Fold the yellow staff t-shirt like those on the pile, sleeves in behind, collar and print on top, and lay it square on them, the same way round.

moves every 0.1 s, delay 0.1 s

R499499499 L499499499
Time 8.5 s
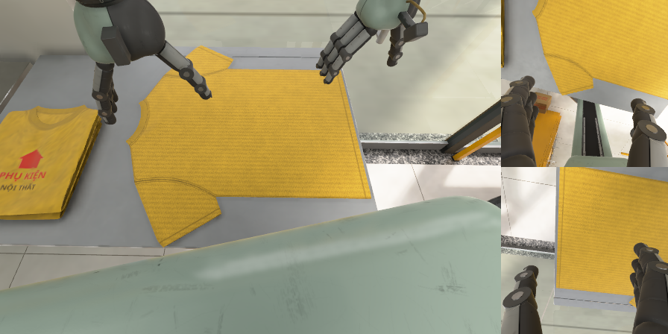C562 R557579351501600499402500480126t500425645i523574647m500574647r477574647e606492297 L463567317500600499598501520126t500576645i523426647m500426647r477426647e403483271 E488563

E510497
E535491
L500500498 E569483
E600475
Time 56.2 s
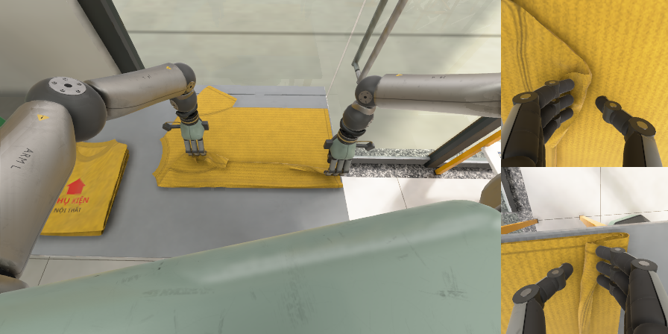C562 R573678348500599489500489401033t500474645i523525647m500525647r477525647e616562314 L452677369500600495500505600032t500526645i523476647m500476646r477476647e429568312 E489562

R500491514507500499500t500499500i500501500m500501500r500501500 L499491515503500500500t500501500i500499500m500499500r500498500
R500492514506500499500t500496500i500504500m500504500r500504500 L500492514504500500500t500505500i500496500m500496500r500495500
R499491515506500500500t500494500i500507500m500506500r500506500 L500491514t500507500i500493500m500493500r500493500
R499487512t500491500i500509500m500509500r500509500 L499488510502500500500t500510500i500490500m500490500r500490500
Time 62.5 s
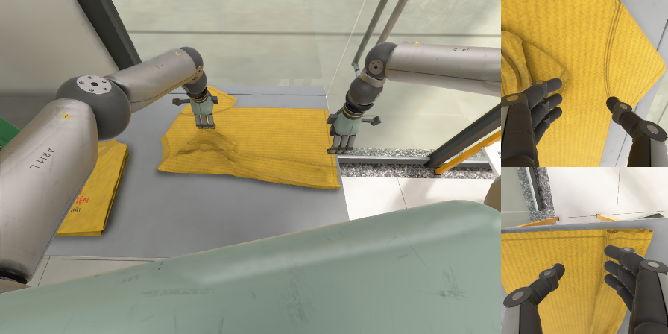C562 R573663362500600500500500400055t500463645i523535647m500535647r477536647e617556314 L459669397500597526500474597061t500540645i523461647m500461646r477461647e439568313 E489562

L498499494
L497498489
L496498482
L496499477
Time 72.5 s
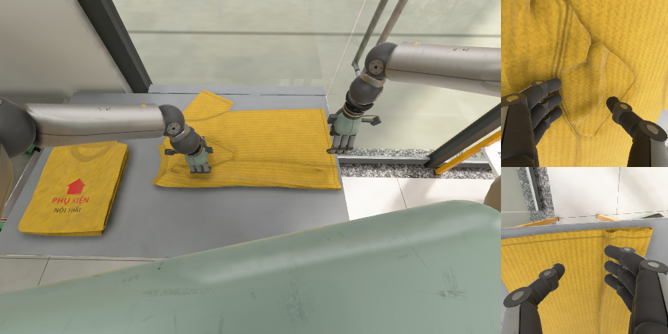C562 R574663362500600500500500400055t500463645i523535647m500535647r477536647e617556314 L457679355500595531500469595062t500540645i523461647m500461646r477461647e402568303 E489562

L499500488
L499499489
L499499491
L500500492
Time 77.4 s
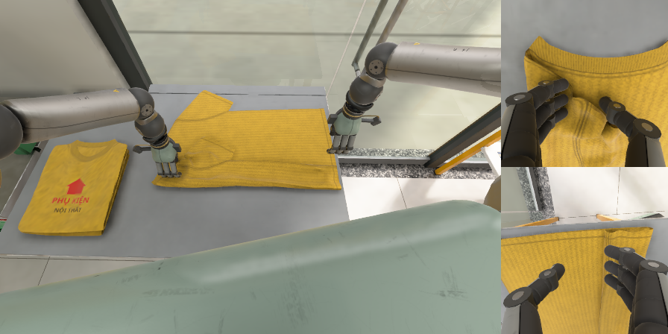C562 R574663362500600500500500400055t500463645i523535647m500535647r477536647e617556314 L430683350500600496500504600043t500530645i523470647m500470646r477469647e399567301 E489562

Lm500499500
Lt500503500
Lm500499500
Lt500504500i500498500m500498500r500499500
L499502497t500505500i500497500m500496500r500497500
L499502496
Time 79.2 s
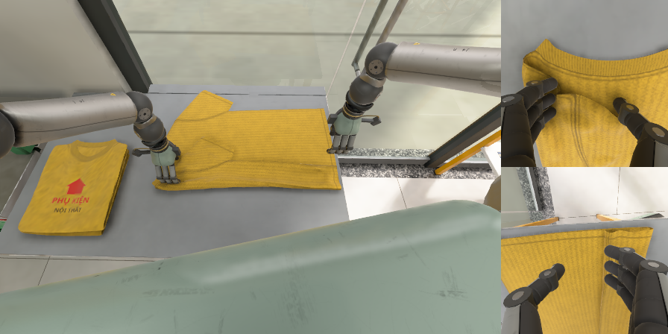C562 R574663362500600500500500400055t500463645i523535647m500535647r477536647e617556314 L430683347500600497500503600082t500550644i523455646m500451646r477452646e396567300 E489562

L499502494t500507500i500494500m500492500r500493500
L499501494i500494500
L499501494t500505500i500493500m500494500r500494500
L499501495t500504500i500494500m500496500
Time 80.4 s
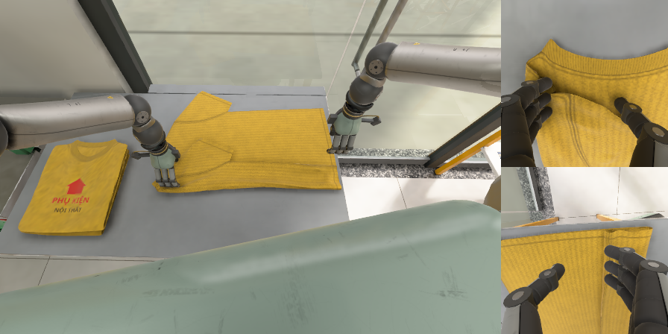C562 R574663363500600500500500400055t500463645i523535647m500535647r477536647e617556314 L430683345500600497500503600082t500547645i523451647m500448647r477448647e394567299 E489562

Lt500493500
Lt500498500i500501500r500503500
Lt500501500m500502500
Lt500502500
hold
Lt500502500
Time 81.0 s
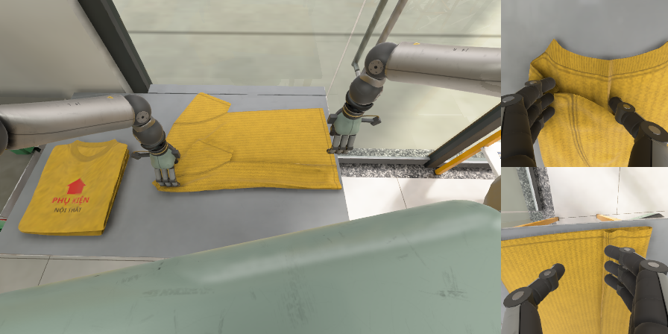C562 R574663363500600500500500400055t500463645i523535647m500535647r477536647e617556314 L430683344500600497500503600078t500545645i523453647m500449647r477450647e394567299 E489562

Lt500503500r500501500
Lm500501500
hold
L499502498500500500500t500503500i500499500r500501500
Lt500504500i500499499
L499502498t500507500i500496499m500498500r500498500
L499501498499500500500t500508500i500498500m500501500r500501500
L499501497t500507500i500495500m500498500r500497500
L499502496t500507500i500499500m500501500r500499500
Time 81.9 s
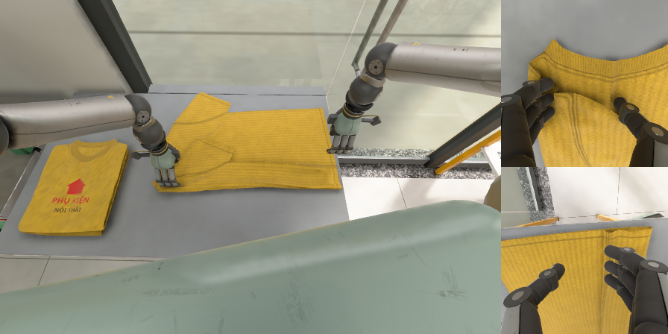C562 R574663362500600500500500400055t500463645i523535647m500535647r477536647e617556314 L430683344500600496500504600084t500551645i523450647m500449647r477450647e395567299 E489562

L499501495i500497500m500497500r500496500
L499501495t500506499i500501500m500499500r500498500
L499502496i500497500m500495500r500494500
L499501496500500500500t500505499i500499500m500497500r500496500
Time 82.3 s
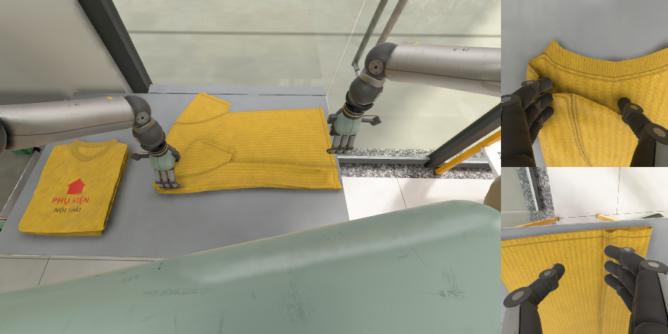C562 R574663362500600500500500400055t500463645i523535647m500535647r477536647e617556314 L430683343500600496500504600093t500557645i523448647m500447647r477448647e394567299 E489562

L499501495i500496500m500494500r500493500
L499501495t500504500i500499500m500496500r500495500
L499501495i500496500m500494500r500493499
L499501495t500503500i500498500
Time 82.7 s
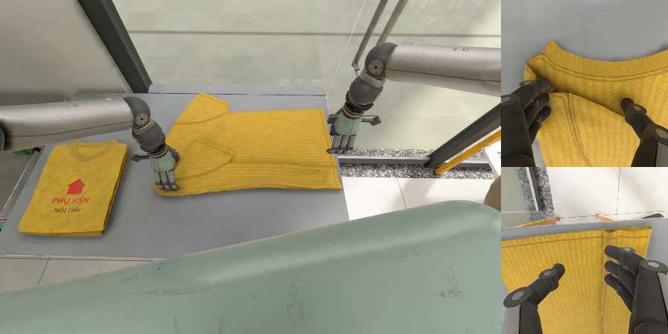C562 R574663362500600500500500400055t500463645i523535647m500535647r477536647e617556314 L430683342500600496500504600101t500561644i523445647m500443647r477443647e393567298 E489562

L499501495i500496500m500493499r500492499
L499501495t500504500m500495499
L499501495i500494500m500493499r500494499
L499501495t500505499i500494499m500495499
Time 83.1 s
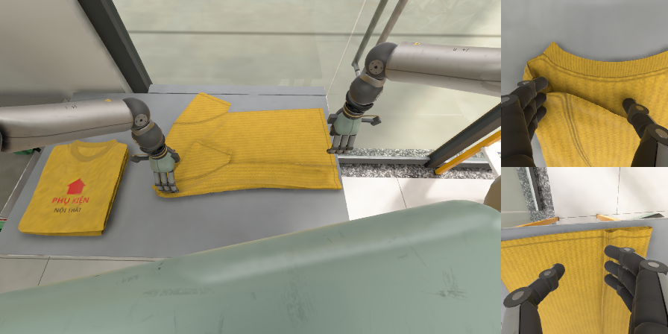C562 R574663362500600500500500400055t500463645i523535647m500535647r477536647e617556314 L430683341500600496500504600108t500564644i523442647m500438646r477437646e393567298 E489562

L499501495t500505500i500493499m500494499r500495499
L499501495t500508499i500491499m500492499r500492499
Lt500510499i500492500m500489499r500489499
Lt500507501i500492501m500487499r500486499
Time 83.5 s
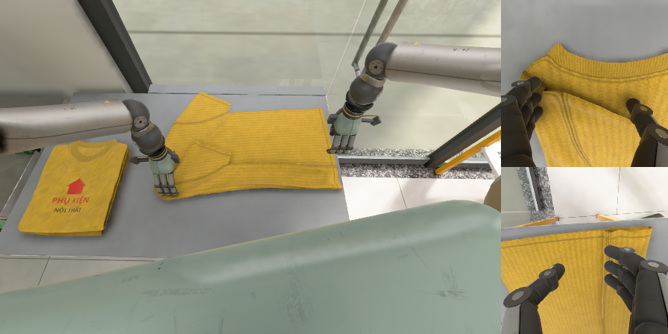C562 R574663362500600500500500400055t500463645i523535647m500535647r477536647e617556314 L430683340500600496500504600125t500571644i523431646m500429646r477429645e392567297 E489562

Li500494500m500489498r500489498
Lt500500502i500496500r500494499
Lt500498502m500501501r500499500
L499501498500500500500t500497502m500506503r500504502
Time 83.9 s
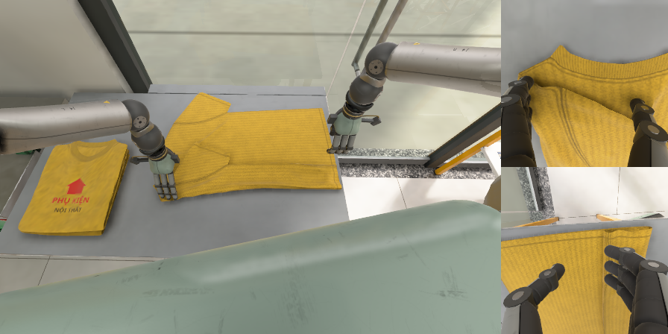C562 R574663363500600500500500400055t500463645i523535647m500535647r477536647e617556314 L430683340500600497500503600126t500574645i523424646m500419644r477417644e392567297 E489562

Li500501500m500507502r500507502
Li500501501r500507503
Li500501501m500504501r500506502
Lt500498500i500502501r500505501
Lt500499500r500505501
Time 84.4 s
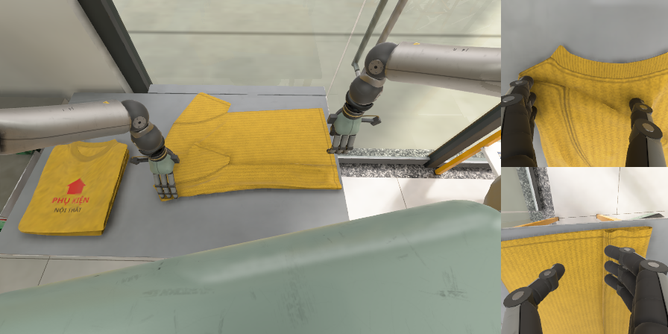C562 R574663362500600500500500400055t500463645i523535647m500535647r477536647e617556314 L430683340500600497500503600126t500574646i523425647m500426646r477425647e391567297 E489562

hold
hold
L499496498t500499500e502495503
R498499500 L499491499t500499500
R497499500500499500500 L500488499t500501500r500501500
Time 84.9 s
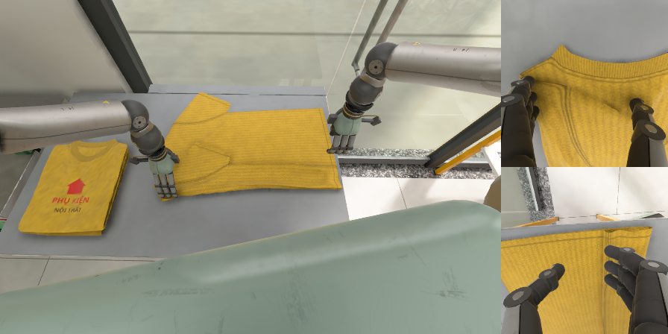C562 R574663362500600500500500400055t500463645i523535647m500535647r477536647e617556314 L430682339500600497500503600126t500574646i523426647m500427647r477427647e391565297 E489562

R496499500 L499487499t500502500m500499500r500499500
R495499500500498500500 L499486498t500502500r500498500
R494499501r500499500 L499487499t500499500i500502500m500501500r500501500
R493499502501498500500 L500491499i500501500r500502500
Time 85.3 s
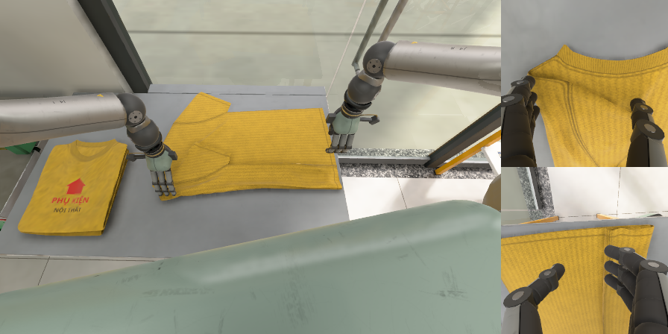C562 R572663363500600500502500400055t500463645i523535647m500535647r477536647e616556315 L430677339500600497500503600126t500575646i523426647m500426647r477427647e390562297 E489562

R492500502501497500500 L500495499500499500500t500494502i500502501m500503501r500504501
R491500502500496500500 L499495500500498500500t500499499i500501499m500502499r500501499
R491499502500497500500t500501500i500499500m500499500 L498494501500498500500t500497499i500503499m500504499r500504499
R490499503500497500500 L498493502500498500500i500503499m500503499
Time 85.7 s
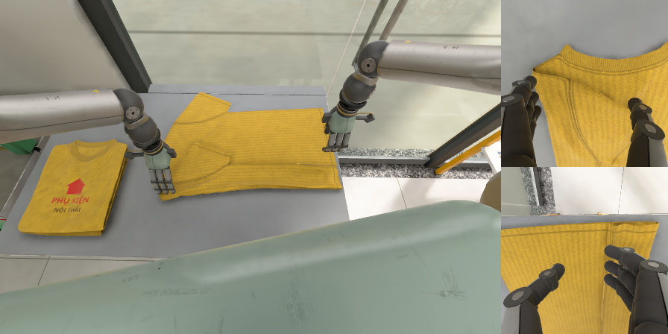C562 R568663365500600500507500400055t500463645i523535647m500535647r477535647e613556318 L430674340500600497498503600124t500571646i523429647m500430647r477431647e389560296 E489562

R490500503500496500500 L498492502501497500500t500497499i500504500m500504500r500504500
R489500503500496500500 L497491504501496500500t500497499i500505500m500505500r500503500
R489499503500497500500 L497490506500496500500t500497500m500505500r500504500
R489499503500496500500 L497490508500496500500t500497500i500504500m500505500r500504500
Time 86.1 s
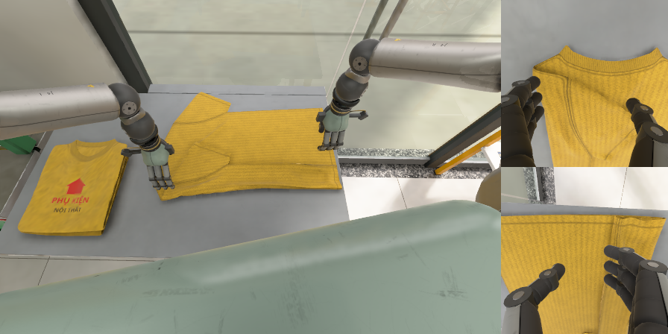C562 R564663366500600500512500401053t500464645i523535647m500535647r477535647e610557320 L429670341500600497493503600115t500568645i523435647m500436647r477435647e389558296 E489562

R489500504500496500500 L496491511501496500500t500497500i500504500m500504500r500505500
R490500504501496500500 L496492513501495500500t500497500i500504500m500504500r500504500
R489499503501496500500t500501500 L495492515501495500500t500497500i500504500m500504500r500505500
R490499503500497500500m500499500r500499500 L494493517501495500500t500496500i500504500m500504500r500504500
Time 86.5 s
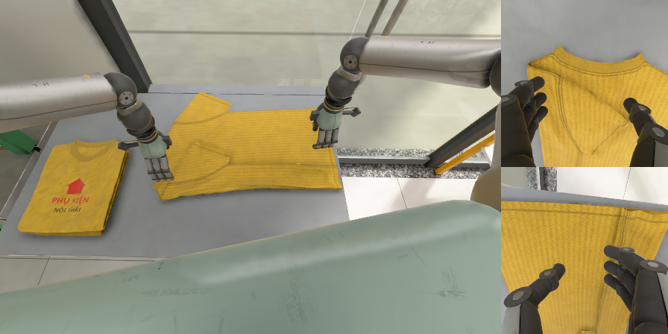C562 R560663368500600500517500402053t500464645i523535647m500535647r477535647e607557322 L427667346500600498487502599107t500565645i523439647m500440647r477440646e390557297 E489562

R490499503500497500500 L494493519501495500500t500495500i500504500m500505500r500504500
R491500503500496500500 L494494520500496500500i500504500m500504500r500504500
R491500502500496500500t500501500 L494495522501496500500t500495500i500504500m500505500r500505500
R491500502500497500500i500499500 L494497522501496500500i500504500m500504500r500504500
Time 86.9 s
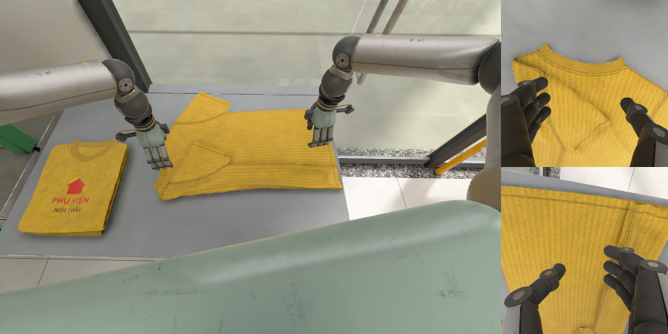C562 R556664370500600500523500403052t500464645i523535647m500534647r477534647e604557325 L425665355500600498481502598097t500560645i523444647m500445647r477445646e393557300 E489562

R492499502500498500500 L494498521501496500500t500496499i500504500m500505500r500505500
R493499502500498500500e490499506 L494498521501496500500i500504500m500504500r500504500
R494499501501498500500i500499500m500499500r500499500e491497506 L494498520501497500500t500495500i500505500m500505500r500505500
R495499501501498500500e493499504 L495499517501498501500t500496500i500505500m500504500r500504500
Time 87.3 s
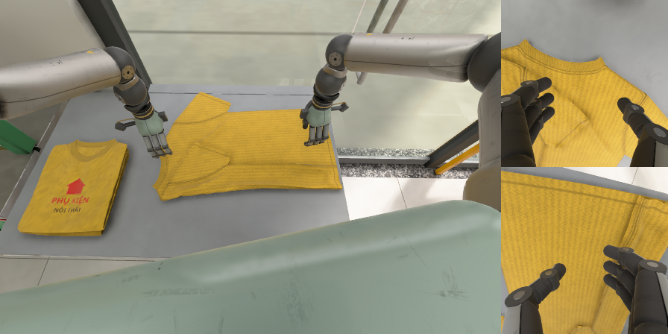C562 R552664372500600500527500404052t500465645i523534647m500534647r477534647e600556327 L422664366501600500474501596087t500555645i523449647m500451647r477451646e401558304 E489562

R496499500500498500500 L496499514501498501500t500494500i500505500m500505500r500505500
R497499500 L498499509500498500500t500496500i500505500m500504500r500504500
L498500504t500496500i500504500
R499499499 L499500501t500496500i500503500
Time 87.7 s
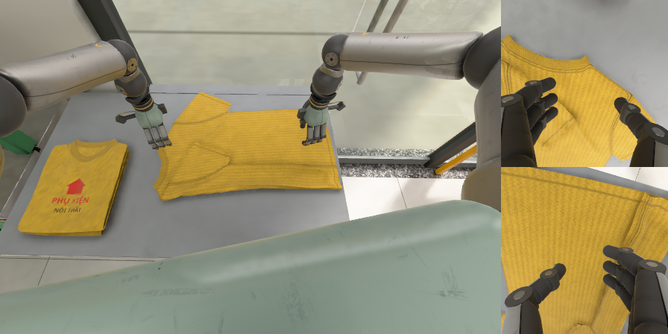C562 R551664372500600500529500404051t500465645i523534647m500533647r477534647e599557327 L421664372500600500471501596077t500550645i523455647m500456646r477456646e407559307 E489562

L499499499t500496500
Lt500499500i500500499
Lt500497500i500502500m500503500r500503500
Lt500499500i500501500m500501500r500501500
Lt500498500i500501500m500501500r500501500 B505501495
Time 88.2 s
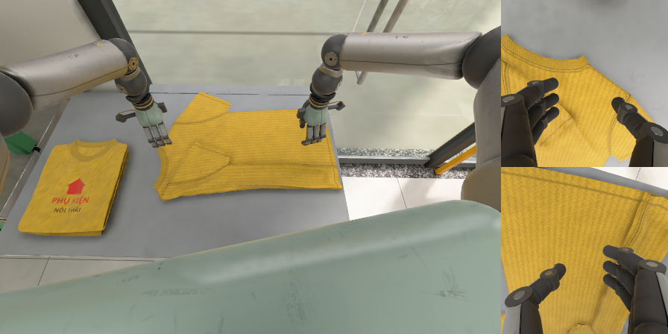C562 R551664372500600500529500404051t500465645i523534647m500533647r477534647e599557328 L421664372500600500471500596072t500547645i523457646m500458647r477458646e407559307 E489562

Lt500498500m500499500r500499500 B515503486
B526505476
Li500499500 B534506469
B540506463
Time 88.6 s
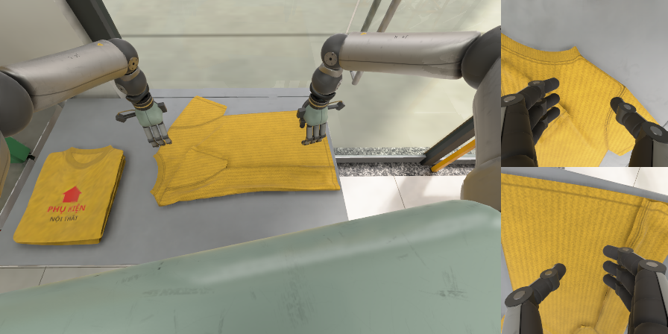C561 R550663374500600500529500404051t500465645i523534647m500533647r477534647e598557330 L420663374500600500471500596070t500545645i523458646m500458647r477457646e407560309 E489562

B544507460
B545507459
B541507461
B536506465
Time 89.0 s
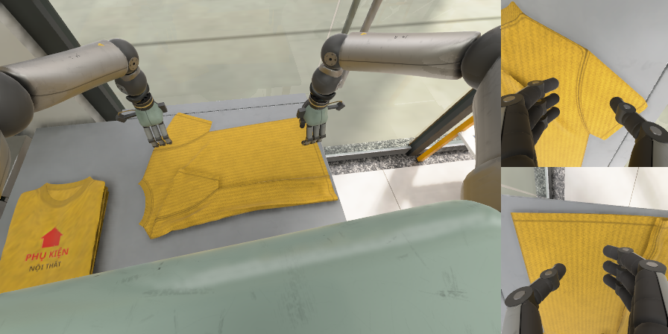C562 R551664372500600500529500404051t500465645i523534647m500533647r477534647e600557328 L421664372500600499471501596070t500545645i523457646m500457647r477457646e408559310 E489562

B529505472
B521503480
B511502490
hold
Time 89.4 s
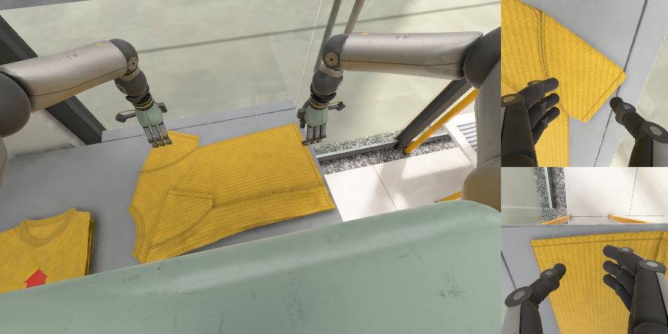C562 R551664371500600500529500404051t500465645i523534647m500533647r477534647e599556326 L421664372500600499471501596070t500545645i523457646m500457647r477457646e407559306 E489562

hold
hold
hold
hold
